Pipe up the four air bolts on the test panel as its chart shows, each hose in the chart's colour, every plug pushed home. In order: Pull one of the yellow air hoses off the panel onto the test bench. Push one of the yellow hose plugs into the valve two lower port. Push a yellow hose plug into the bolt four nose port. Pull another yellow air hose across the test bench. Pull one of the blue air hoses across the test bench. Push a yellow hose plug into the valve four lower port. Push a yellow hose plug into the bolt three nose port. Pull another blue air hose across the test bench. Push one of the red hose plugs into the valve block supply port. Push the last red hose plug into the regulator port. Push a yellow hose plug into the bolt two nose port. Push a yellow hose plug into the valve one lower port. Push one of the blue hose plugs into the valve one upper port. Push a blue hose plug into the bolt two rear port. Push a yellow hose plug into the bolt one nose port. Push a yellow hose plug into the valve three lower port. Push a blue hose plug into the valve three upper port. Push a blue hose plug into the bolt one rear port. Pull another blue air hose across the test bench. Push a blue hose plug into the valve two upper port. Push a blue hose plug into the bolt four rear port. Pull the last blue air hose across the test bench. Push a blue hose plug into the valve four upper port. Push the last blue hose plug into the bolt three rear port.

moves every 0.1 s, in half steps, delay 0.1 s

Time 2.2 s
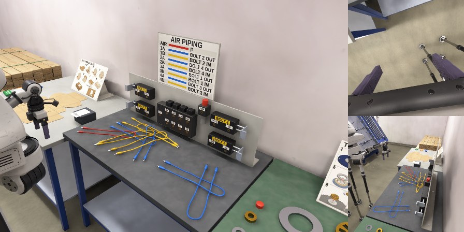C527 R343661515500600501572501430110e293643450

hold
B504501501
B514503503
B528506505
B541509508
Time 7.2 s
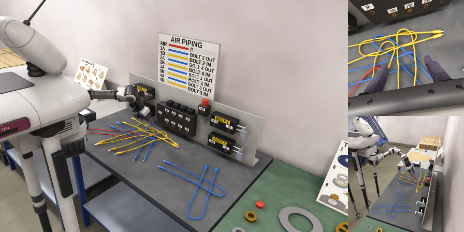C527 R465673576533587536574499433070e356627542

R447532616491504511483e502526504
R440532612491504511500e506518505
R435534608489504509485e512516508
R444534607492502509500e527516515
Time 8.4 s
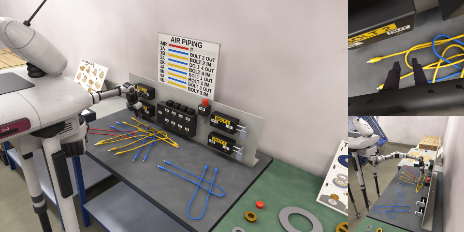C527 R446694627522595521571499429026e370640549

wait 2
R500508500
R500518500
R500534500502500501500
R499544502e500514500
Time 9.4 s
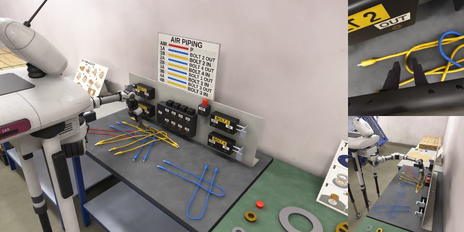C527 R446705628522595522571500429026e371645549

R503516503
R502512501
R502506501
R502506501499500502474
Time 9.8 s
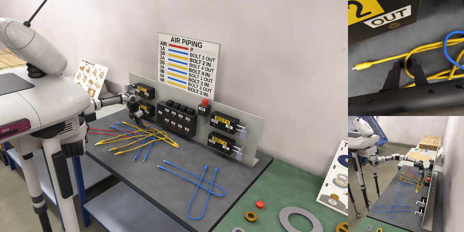C527 R447708628522595522571500429026e372648550

hold
hold
hold
hold
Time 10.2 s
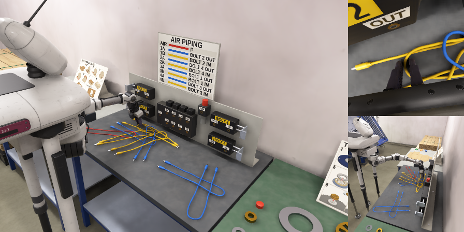C527 R447708628521595522571500429005e372648550

hold
hold
hold
hold
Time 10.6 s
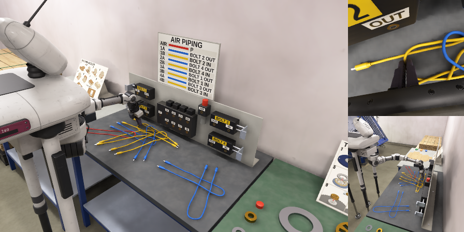C527 R447708628522595522571500429005e372648550

R495502506500498500500
R489496509500496500500
R481486515502492501500
R476476519502490501500
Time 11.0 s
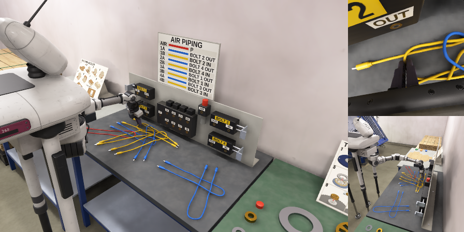C527 R446708629521595522572500430005e372648550

R469468523500488500500e496480499
R462462528500488500500e496478499
R458458533501488498500e494474500
R455458533500486500500
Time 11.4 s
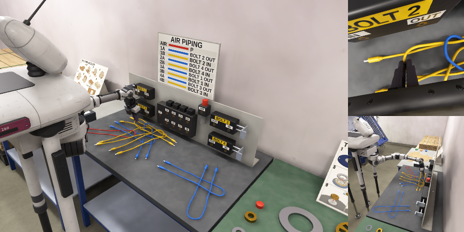C527 R438701635519595524578500437005e371642550

R454456534500486500500
R455452533500486500500
R454450529502488501500
R456442523502490501500
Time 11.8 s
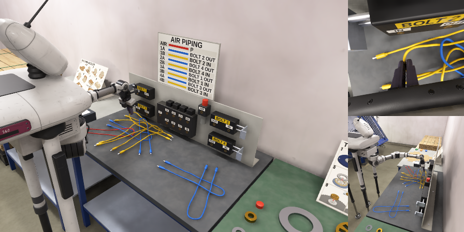C527 R430692641517595525583500445005e371639550

R460434515502492501500e496462499
R464424508500494500500e492456493
R465420501500496500500
R464420498500496500500
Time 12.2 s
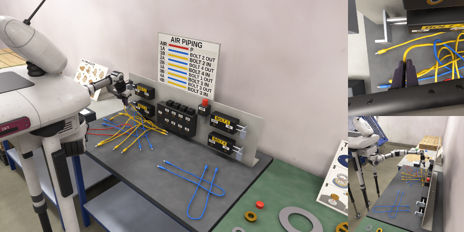C527 R421678645515595527586501450005e370632549

R468414491500500500500
R472414478499504502500
R475412465500508500500e470454479
R477412453500514500500e461450471
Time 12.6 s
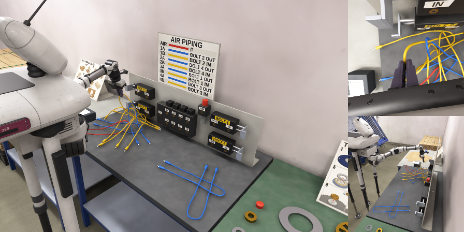C527 R413658641515595527586501449005e365621545

R476412445500516500500
R479412442497516500500
R483416437497520500500
R485420432498526499500
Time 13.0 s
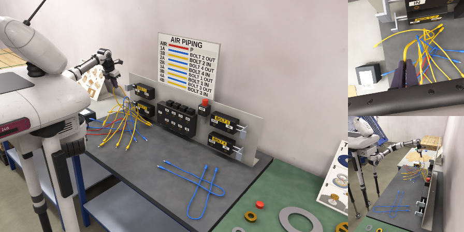C527 R409641631518595526581501441005e359614540

R494434418498538499500e459476464
R503448405497550500500e458482463
R511458393497558500500e458496469
R514462390498564499500e460502470
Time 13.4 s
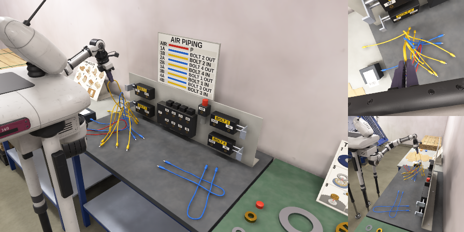C527 R408626614524595520562501421005e350609533

R515466391498564499500
R514468398497558500500
R512476423497544500500
R507484450498530499500
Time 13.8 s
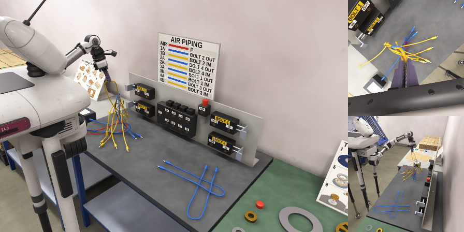C527 R411619591529595508521501402005e343610527

R503494476498516499500
R501498493
R501500498
hold
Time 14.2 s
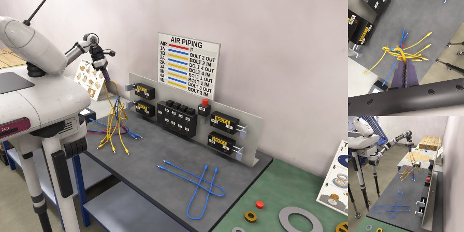C527 R411617584530595503508501400005e342611527

hold
hold
hold
hold
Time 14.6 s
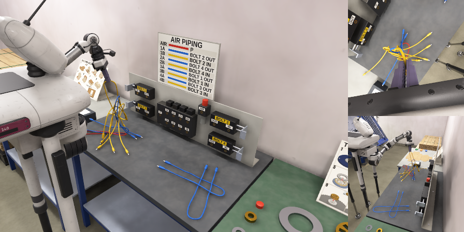C527 R411617584530595503508501400005e342611527

hold
hold
hold
hold
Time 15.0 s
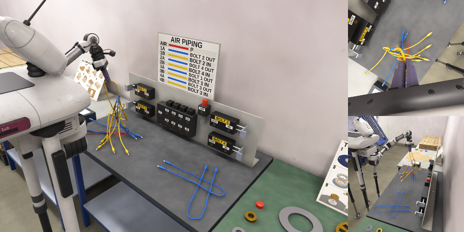C527 R411617584530595503508501400005e342611527

hold
hold
hold
hold
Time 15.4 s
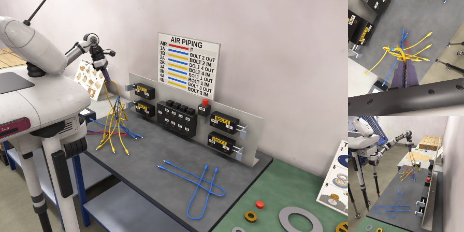C527 R411617584530595503508501400005e342611527

hold
hold
hold
hold
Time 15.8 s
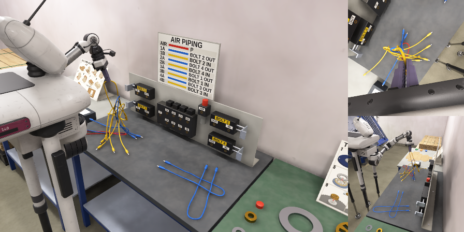C527 R411617584530595503508501400005e342611527

hold
hold
hold
hold
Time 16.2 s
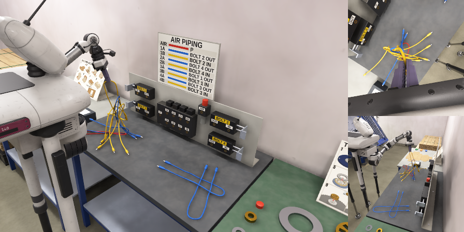C527 R411617584530595503508501400005e342611527

hold
hold
hold
hold
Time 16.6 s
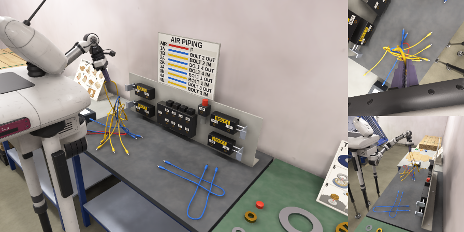C527 R411617584530595503508501400005e342611527

hold
hold
hold
hold
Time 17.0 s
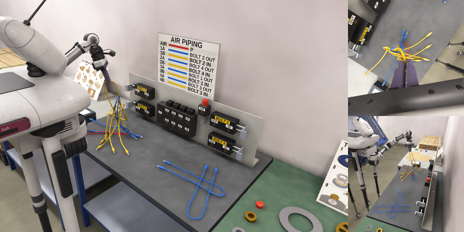C527 R411617584530595503508501400005e342611527

hold
hold
hold
hold
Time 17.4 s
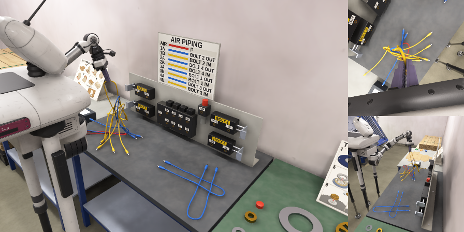C527 R411617584530595503508501400005e342611527

hold
hold
R508492494500500497500e500492497
R520484486e503488497
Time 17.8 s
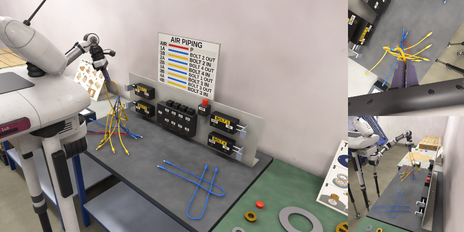C527 R411617584530595503508501400005e342611527

R538472475501498493500e507486498
R552462465501496490500e510484501
R558454461499496489500e513480501
R561454458501496487500e514478502
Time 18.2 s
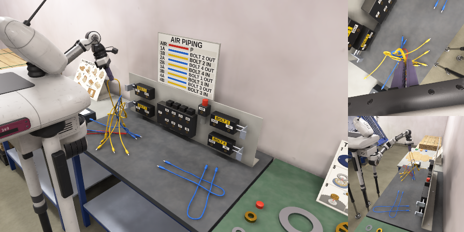C527 R419612579535594504509500400005e343608527

R562454456502496489500e514478499
R562452456502496489500e517478502
R564452457501496487500e520476501
R562452459501496487500e520476501
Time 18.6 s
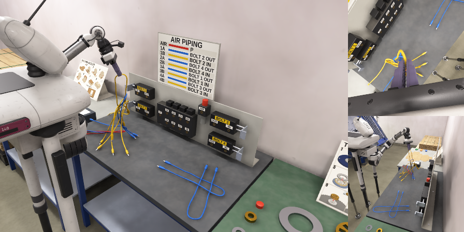C527 R432602570542590506512501401005e346603527

R560454459501496487500e523484507
R555458461502498489500e528498519
R542470473502498491500e524502518
R527480484500498494500
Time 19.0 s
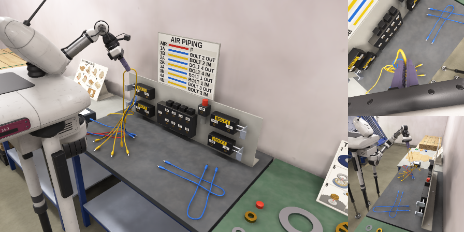C527 R445592561550586508515500401005e352599529

R512490492
hold
hold
hold
